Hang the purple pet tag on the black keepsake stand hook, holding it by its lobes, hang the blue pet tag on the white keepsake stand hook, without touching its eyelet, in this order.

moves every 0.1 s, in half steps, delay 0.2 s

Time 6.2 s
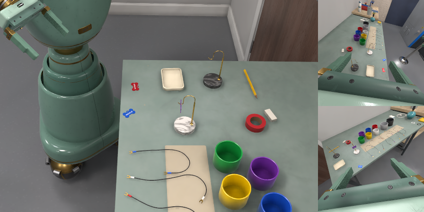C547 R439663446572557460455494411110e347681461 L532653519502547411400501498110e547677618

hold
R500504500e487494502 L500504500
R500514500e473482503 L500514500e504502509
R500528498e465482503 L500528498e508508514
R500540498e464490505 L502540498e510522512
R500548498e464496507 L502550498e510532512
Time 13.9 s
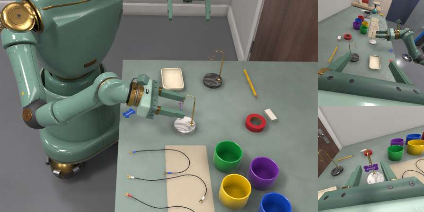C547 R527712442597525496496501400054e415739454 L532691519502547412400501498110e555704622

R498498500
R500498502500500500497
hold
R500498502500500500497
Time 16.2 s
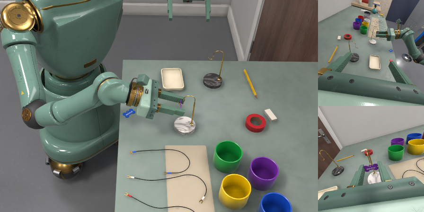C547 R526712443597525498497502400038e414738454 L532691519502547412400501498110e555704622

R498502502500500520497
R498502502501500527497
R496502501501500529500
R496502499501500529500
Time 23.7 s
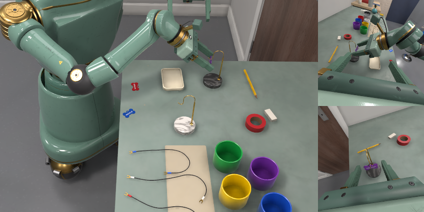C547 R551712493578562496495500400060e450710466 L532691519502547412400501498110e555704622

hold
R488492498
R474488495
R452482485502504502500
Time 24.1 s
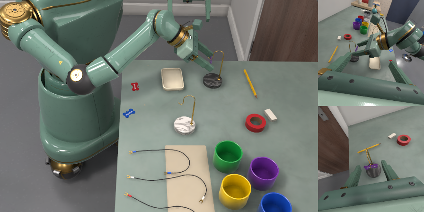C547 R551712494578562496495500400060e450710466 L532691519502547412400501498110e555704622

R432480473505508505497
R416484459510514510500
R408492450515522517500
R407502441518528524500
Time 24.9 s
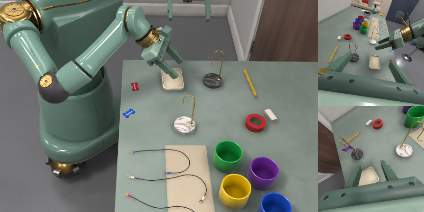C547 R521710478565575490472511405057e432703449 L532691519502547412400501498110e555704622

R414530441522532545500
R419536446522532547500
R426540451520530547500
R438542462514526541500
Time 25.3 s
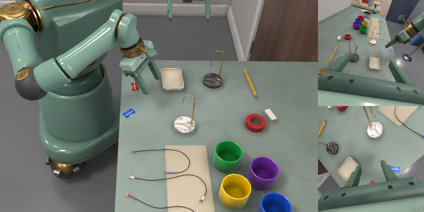C547 R501716464537593492446514417057e420694443 L532691519502547412400501498110e555704622

R453542471511520537500
R471532482508512524500
R485520493502504513500
R492510498
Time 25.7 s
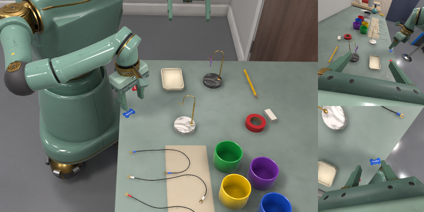C547 R488725456506600499429503430057e416688442 L532691519502547412400501498110e555704622

hold
hold
hold
hold
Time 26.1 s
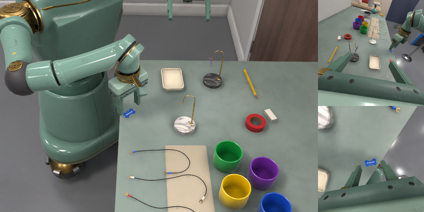C547 R486728455500600500428500431057e416689442 L532691519502547412400501498110e555704622

hold
hold
hold
hold
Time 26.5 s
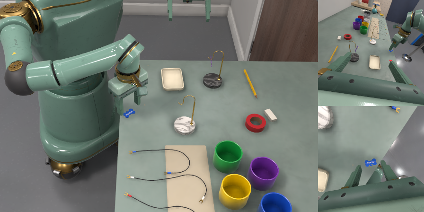C547 R486728455500600500428500431057e416689442 L532691519502547412400501498110e555704622

hold
hold
hold
hold
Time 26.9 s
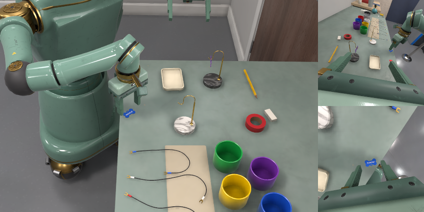C547 R486728455500600500428500431057e416689442 L532691519502547412400501498110e555704622

hold
hold
hold
hold
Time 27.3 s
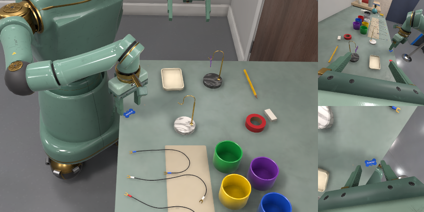C547 R486728455500600500428500431057e416689442 L532691519502547412400501498110e555704622

hold
hold
hold
R500504502502500500497
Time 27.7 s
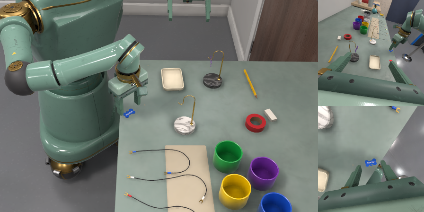C547 R486728455500600500428500431057e416689442 L532691519502547412400501498110e555704622

R500510502502500500496
R502516502
R502520502500500500497
R500520502
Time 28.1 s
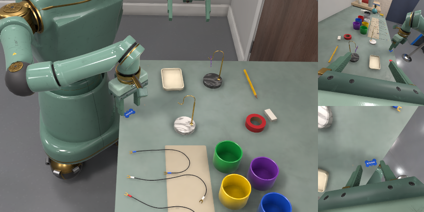C547 R486729455500600501428500431053e416690442 L532691519502547412400501498110e555704622

R498518502500500500497
R500512500
R500506500500502498497
hold
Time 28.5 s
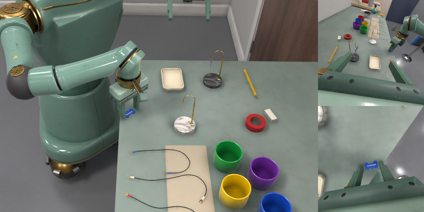C547 R486734455500600501428500431047e416693442 L532691519502547412400501498110e555704622

R498502502500500500500
R498502502500500500497
hold
R500502502500500500497
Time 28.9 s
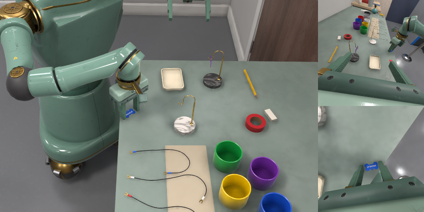C547 R486734455501600501427501431043e416693442 L532691519502547412400501498110e555704622

hold
hold
hold
hold
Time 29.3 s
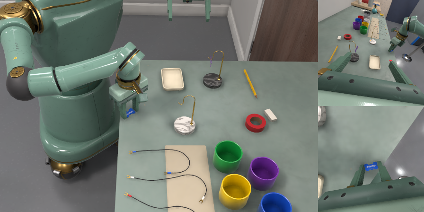C547 R486734455500600500427501431038e416693442 L532691519502547412400501498110e555704622

hold
hold
R498502500502508500500
R498502500502518500500
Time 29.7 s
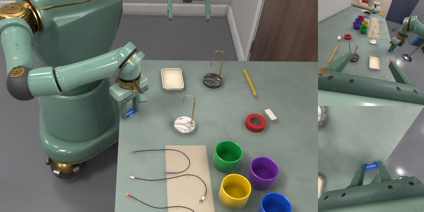C547 R486734455500600500427500431038e416693442 L532691519502547412400501498110e555704622

R498502502500532500500
R496502501500546500500
R496502501502552500500
R498502502502554500500
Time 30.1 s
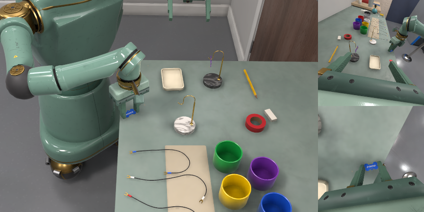C547 R486734455500600500416500445038e416692442 L532691519502547412400501498110e555704622

R498502502500556500500
R495502503500556500500
R496502501502556500500
R496502501502556500500
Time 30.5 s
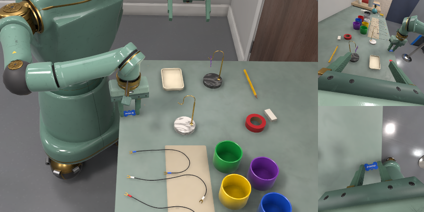C547 R486734455500600500401500484038e415688442 L532691519502547412400501498110e555704622

R495502503500556500500
R496502499500556500500
R498502502500554500500
R497502504500554500500
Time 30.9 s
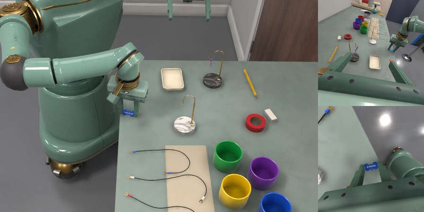C547 R485734455500600501403500526038e414684442 L532691519502547412400501498110e555704622

R497502504502556500500
R497502504502556500500
R498502500500554500500
R494502497500554500500
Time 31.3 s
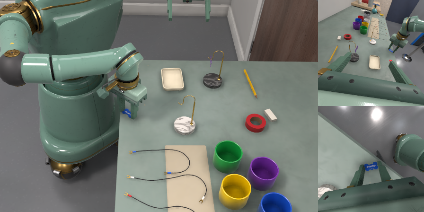C547 R485734455500600501422499563038e413680443 L532691519502547412400501498110e555704622

R494502497500556500500
R496502501500556502500
R496502501500554502500
R496502501500552500500
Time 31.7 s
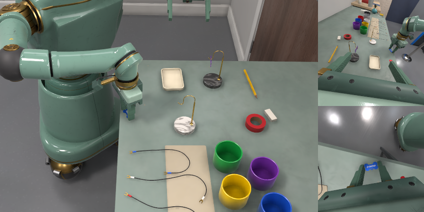C547 R485735455500600501455499589038e413676443 L532691518502547412400501498110e555704622

R490502500502544500500
R486502499502534500500
R482502501500520500500
R478502500500508500500
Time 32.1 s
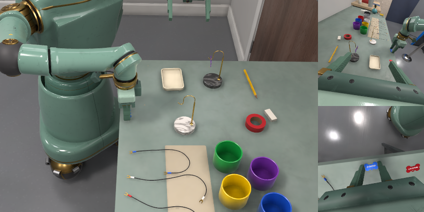C547 R484735455500600501489499599038e412673444 L532691519502547412400501498110e555704622

R482502501
R488500500
hold
hold
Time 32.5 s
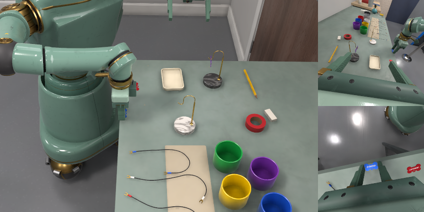C547 R480735455500600501496499600038e409672444 L532691519502547412400501498110e555704622

hold
R498500500
R496500499
R494500501
R494500501500502500500
hold
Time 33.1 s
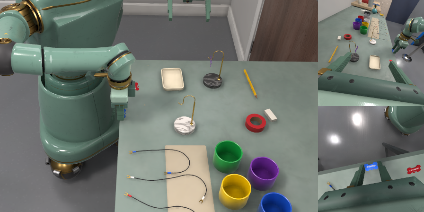C547 R480735455500600501496499600038e408672443 L532691519502547412400501498110e555704622

R496500501
hold
hold
hold
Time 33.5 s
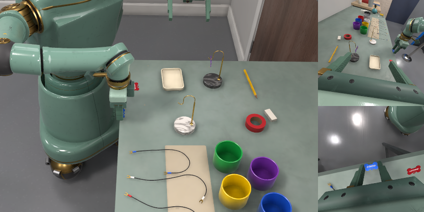C547 R479735455500600501497499600038e407672443 L532691519502547412400501498110e555704622

R498500500500500500508
hold
hold
hold
R496498501
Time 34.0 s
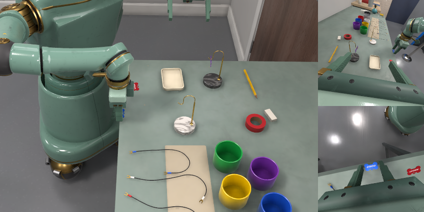C547 R479735455500600501496499600046e407672443 L532691519502547412400501498110e555704622

R490494500
R484492501
R482496501
R485502501
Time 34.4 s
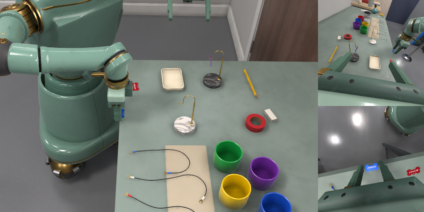C547 R477734455500600501497499600046e406671443 L532691518502547412400501498110e555704622

R492506500
R498510502
R502510500
R504508501
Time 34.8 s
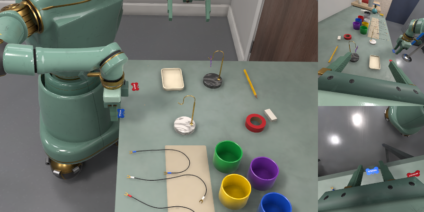C547 R475735455500600501497499600046e403672443 L532691519502547412400501498110e555704622

R506502501
R506500501
hold
hold
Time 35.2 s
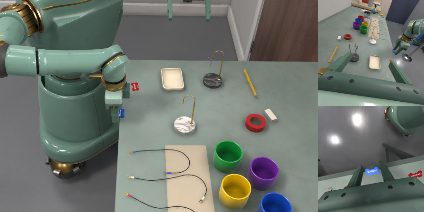C547 R476736455500600501496499600046e404673443 L532691519502547412400501498110e555704622

hold
R498498502500500500497
R498498502500500500496
hold
R500498500500500500497
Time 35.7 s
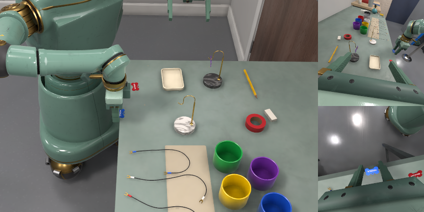C547 R476736455500600501496499600042e405673443 L532691519502547412400501498110e555704622

hold
R500500500500500500497
hold
hold
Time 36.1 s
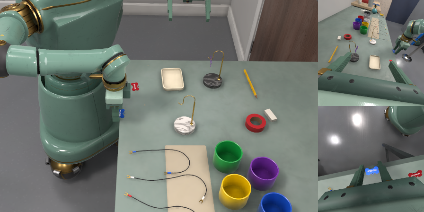C547 R476736455500600501496499600038e405673443 L532691519502547412400501498110e555704622

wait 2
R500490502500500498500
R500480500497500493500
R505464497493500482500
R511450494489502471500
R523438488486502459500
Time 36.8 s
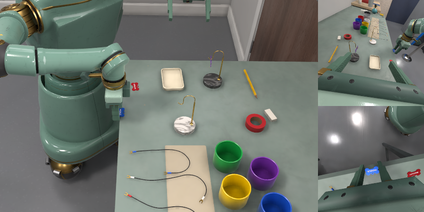C547 R476734455502600500497500600038e404672443 L532691518502547412400501498110e555704622

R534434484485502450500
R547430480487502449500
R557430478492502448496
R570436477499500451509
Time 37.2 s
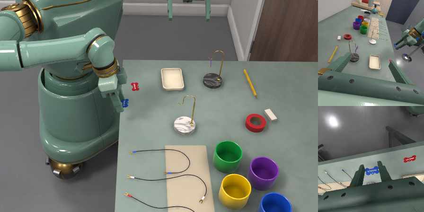C547 R481722452531595490500510599038e393671442 L532691519502547412400501498110e555704622

R578446476504500456500
R586464478511498465500
R585480480515496472500
R574496486516496483500
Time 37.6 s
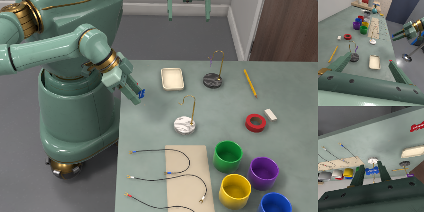C547 R496708447562578489505511599038e392676441 L532691519502547412400501498110e555704622

R559508491512498490500
R539512497505498495500
R520512500
hold
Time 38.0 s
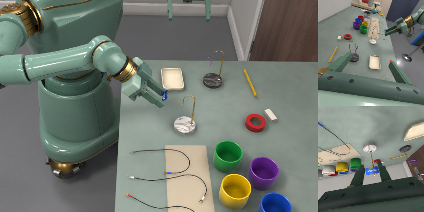C547 R512706443572569498503499600038e401681440 L532691518502547412400501498110e555704622

hold
hold
R502502500
R504504501502500498500
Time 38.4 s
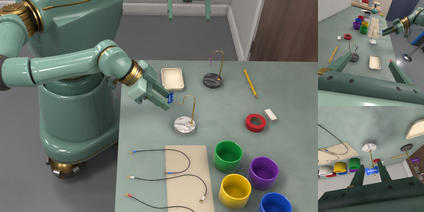C547 R515708443573568499502499600038e404682440 L532691519502547412400501498110e555704622

R506508501
R508510502500500498500
R508510502
R508510502500500498500
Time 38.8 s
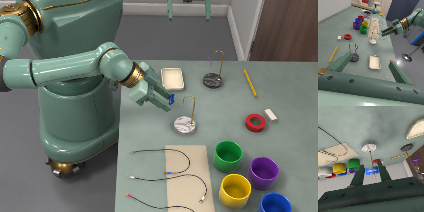C547 R516709443573568500502498600038e404683440 L532691519502547412400501498110e555704622

R506508501
R506506501
R504504501
R502502500
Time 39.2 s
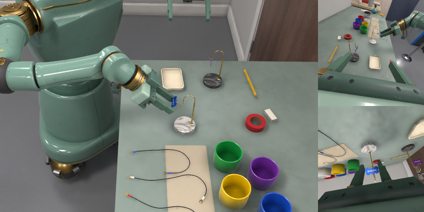C547 R518712443574567500502498600038e406685440 L532691518502547412400501498110e555704622

hold
R500498502
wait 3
R502500502498500500500
R504502501
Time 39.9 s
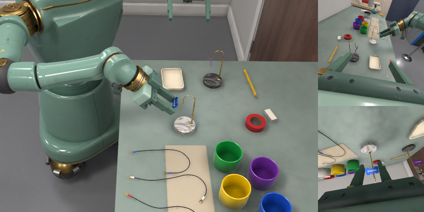C547 R519712443574567500502498600038e406685440 L532691519502547412400501498110e555704622

R504504501
R504504501
R506504501500500498500e504498501
R506504501499500494500
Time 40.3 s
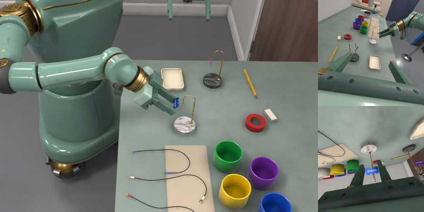C547 R520713444574567499502498600038e407686440 L532691519502547412400501498110e555704622

R504504501500500490500
R504502501499500484500
R506502501500500480500
R506502499500500478500
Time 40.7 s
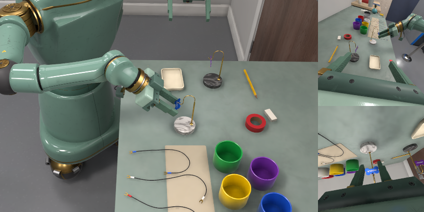C547 R521714444577564499502498600038e407687440 L532691519502547412400501498110e555704622

R506502499500500480500
R504500501499500484500
R502498502500500488500
R500498502
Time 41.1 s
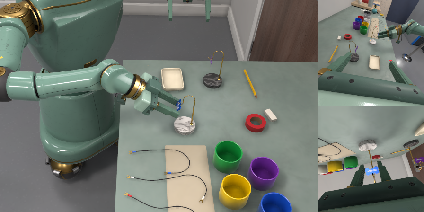C547 R523715443586551499502498600038e403692439 L532691518502547412400501498110e555704622

hold
hold
R500500502498500500522
hold
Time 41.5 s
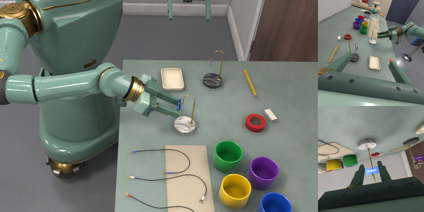C547 R523715444588547499502498600038e402695438 L532691519502547412400501498110e555704622

R500498500500500500500
hold
R496496501
R491494502
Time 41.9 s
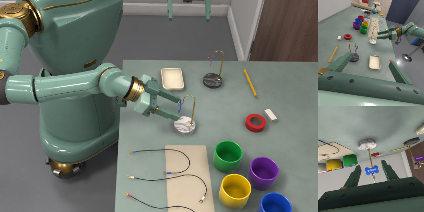C547 R523715443588547499502498600060e402695438 L532691519502547412400501498110e555704622

R482490501
R469484500
R457476502
R449470500
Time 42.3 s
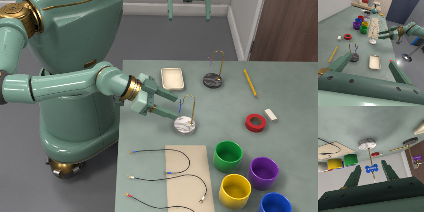C547 R520713443588547499502498600060e400694438 L532691519502547412400501498110e555704622

R445470502
R447472502
R455476502
R469482502
